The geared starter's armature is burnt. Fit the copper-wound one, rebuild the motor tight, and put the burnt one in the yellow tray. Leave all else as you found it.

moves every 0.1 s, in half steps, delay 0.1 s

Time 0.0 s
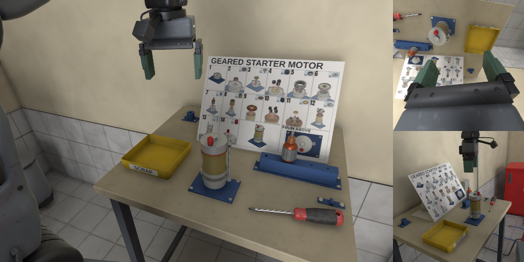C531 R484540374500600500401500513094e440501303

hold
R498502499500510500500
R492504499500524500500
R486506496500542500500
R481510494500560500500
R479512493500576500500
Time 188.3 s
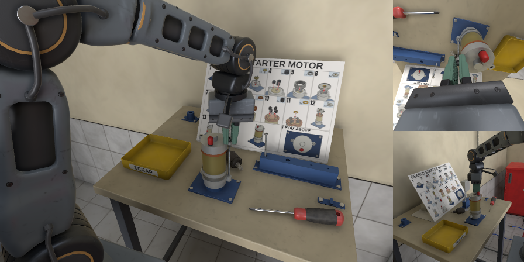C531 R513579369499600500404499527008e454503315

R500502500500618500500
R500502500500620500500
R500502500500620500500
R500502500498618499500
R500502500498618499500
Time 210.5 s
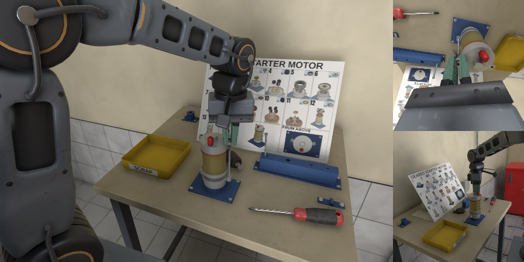C531 R513579369499600500404499529008e453503315

R500500500500620500500
R500500500498620499500
R500500500498620499500
R500500500500620500500
R500500500500622500500
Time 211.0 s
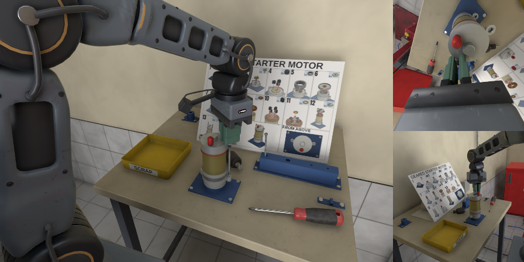C531 R513579369500600500484500599008e454503315

R500500500500622500500
R500500500500620500500
R500500500500620500500
R500500500500622500500
R500500500500620500500
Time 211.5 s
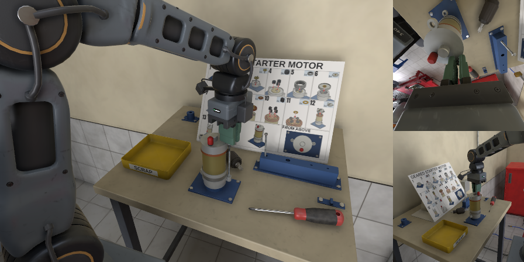C531 R513579369499600500582500557008e454503315

R500500500498620499500
R500500500498622499500
R500500500500622500500
R500500500500612500500
R500500500500572500500
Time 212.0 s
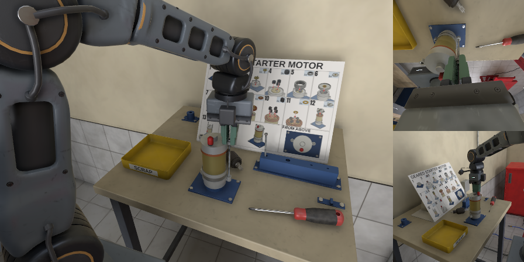C531 R513579369499600500588501453008e454503315

hold
hold
hold
R500500500500500500510
hold
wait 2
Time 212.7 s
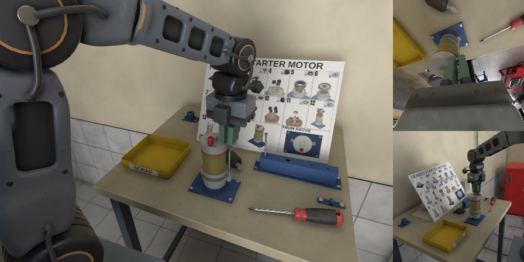C531 R513579369499600500582501443009e454503315

hold
hold
R500500500500474500500
R500500500500426500500
R500500500500392500500
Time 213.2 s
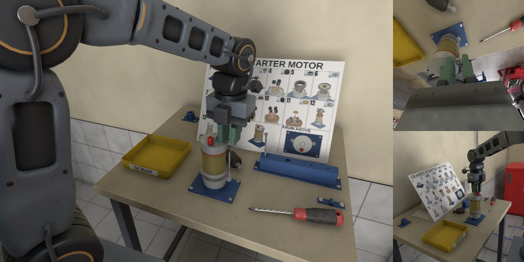C531 R513579369499600500590501455018e454503315

R500500500500380500500
R500498500500378500500
R500498500500378500500
R500500500502380501500
R500500500502380501500
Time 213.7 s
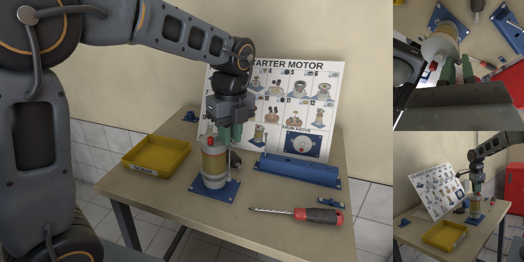C531 R513579369500600500580500560018e453503315

R500500500500380500500
R500500500500378500500
R500500500500378500500
R500500500500380500500
R500500500500380500500
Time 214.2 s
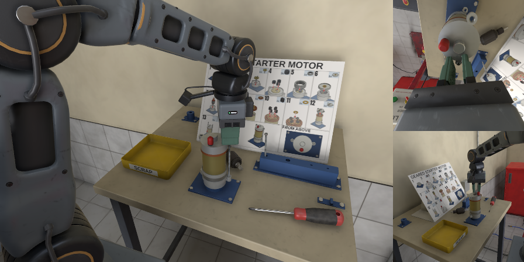C531 R513579369500600500481500598018e453503315

R500500500500380500500
R500500500500380500500
R500500500500378500500
R500500500500378500500
R500500500500380500500
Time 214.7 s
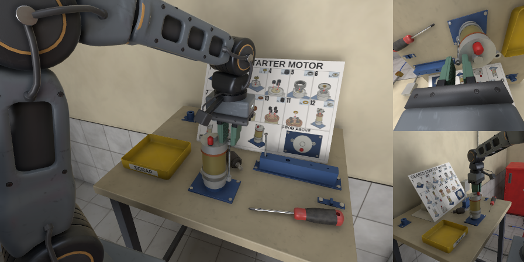C531 R513579369500600500403499525018e453503315

R500500500500380500500
R500500500500380500500
R500500500500380500500
R500500500500378500500
R500500500500378500500
